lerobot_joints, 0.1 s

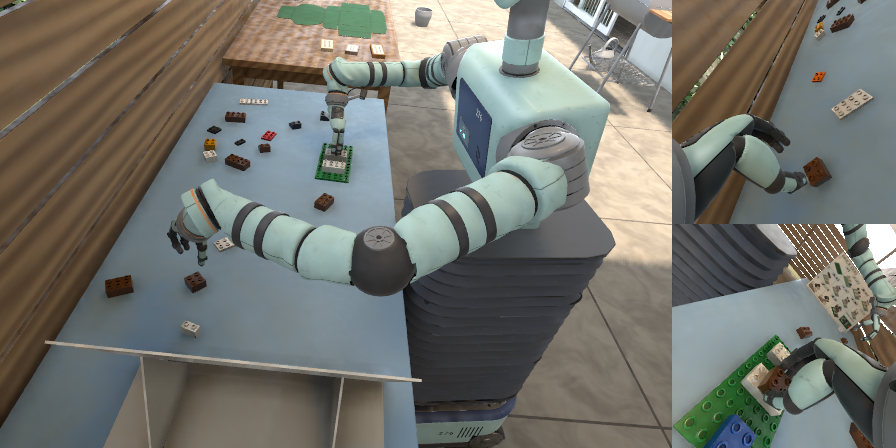R joints -3 63 8 114 126 -95 -40, 338 -355 786, 0 0 -100, 11 99 0, 26, tips 14 20 104, 17 58 105, 2 58 105. L joints 78 46 -66 68 100 -54 5, 662 135 828, 0 0 -100, -71 70 0, 40, tips 13 -13 104, 18 -66 105, 3 -66 105. Torso joints 186. Base. Camera 485 764 1448, -11 -75 -65, -99 8 9
{"right_j1.pos": -3.5, "right_j2.pos": 62.6, "right_j3.pos": 8.3, "right_j4.pos": 114.3, "right_j5.pos": 126.0, "right_j6.pos": -95.3, "right_j7.pos": -40.5, "right_grip.pos": 32, "right_thumb_x.pos": 14.0, "right_thumb_y.pos": 19.9, "right_thumb_z.pos": 104.1, "right_index_x.pos": 17.2, "right_index_y.pos": 58.1, "right_index_z.pos": 105.4, "right_middle_x.pos": 2.4, "right_middle_y.pos": 58.1, "right_middle_z.pos": 104.5, "left_j1.pos": 78.4, "left_j2.pos": 45.8, "left_j3.pos": -66.4, "left_j4.pos": 68.4, "left_j5.pos": 100.4, "left_j6.pos": -54.1, "left_j7.pos": 5.0, "left_grip.pos": 50, "left_thumb_x.pos": 12.9, "left_thumb_y.pos": -13.1, "left_thumb_z.pos": 104.2, "left_index_x.pos": 18.0, "left_index_y.pos": -65.8, "left_index_z.pos": 105.1, "left_middle_x.pos": 3.3, "left_middle_y.pos": -65.7, "left_middle_z.pos": 104.8, "t1.pos": 185.8, "forward.pos": 0.0, "left.pos": 0.0, "turn_left.pos": 0.0}

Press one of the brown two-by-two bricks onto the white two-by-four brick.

{"right_j1.pos": -3.6, "right_j2.pos": 61.9, "right_j3.pos": 8.0, "right_j4.pos": 113.9, "right_j5.pos": 125.1, "right_j6.pos": -94.9, "right_j7.pos": -40.8, "right_grip.pos": 14, "right_thumb_x.pos": 15.0, "right_thumb_y.pos": 47.9, "right_thumb_z.pos": 94.1, "right_index_x.pos": 17.2, "right_index_y.pos": 38.1, "right_index_z.pos": 98.4, "right_middle_x.pos": 3.4, "right_middle_y.pos": 49.2, "right_middle_z.pos": 101.5, "left_j1.pos": 78.4, "left_j2.pos": 45.7, "left_j3.pos": -66.4, "left_j4.pos": 68.3, "left_j5.pos": 100.4, "left_j6.pos": -54.2, "left_j7.pos": 5.0, "left_grip.pos": 50, "left_thumb_x.pos": 13.0, "left_thumb_y.pos": -13.3, "left_thumb_z.pos": 104.2, "left_index_x.pos": 18.0, "left_index_y.pos": -65.8, "left_index_z.pos": 105.1, "left_middle_x.pos": 3.3, "left_middle_y.pos": -65.7, "left_middle_z.pos": 104.8, "t1.pos": 185.7, "forward.pos": 0.2, "left.pos": 0.0, "turn_left.pos": 0.0}
